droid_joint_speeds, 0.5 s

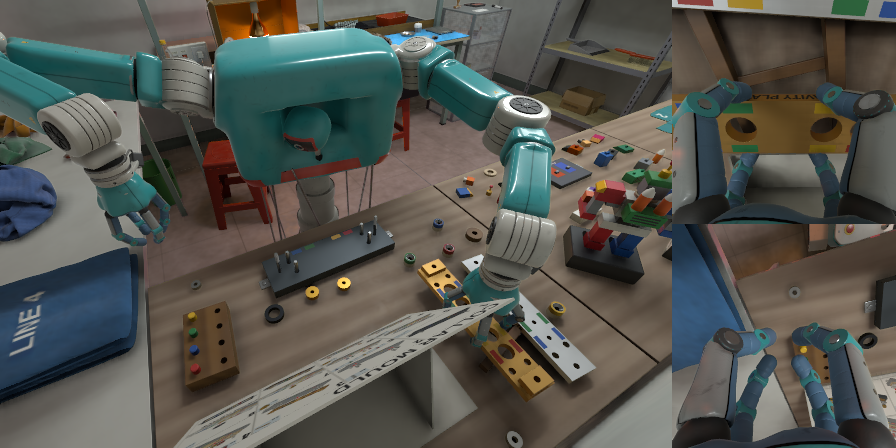R joints 126 104 -121 135 105 -78 8, 309 -377 183, 0 0 -100, 78 63 0, 24, tips 0 -18 123, 19 0 123, 0 19 123, -19 0 123. L joints 80 31 -71 58 -96 85 96, 587 166 52, 0 0 -100, 60 80 0, 75, tips 0 44 122, 44 0 123, 0 -44 123, -44 0 123. Torso joints 383. Base. Camera 803 -151 576, -71 19 -68, 29 96 -3

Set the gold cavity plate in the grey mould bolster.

[0.00, 0.00, 0.00, -0.01, 0.00, 0.00, -0.01, 0.81, 0.000, 0.000, 0.000, 0.000, 0.000, 0.000, 0.000, 0.000, 0.000, 0.000, 0.000, 0.000, -0.14, 0.58, 0.07, 1.13, 0.05, 0.08, 0.54, 0.50, 0.000, 0.030, 0.008, 0.041, 0.002, 0.015, 0.000, -0.041, 0.015, -0.041, 0.002, 0.015, 0.000, 0.000, 0.000, 0.000]
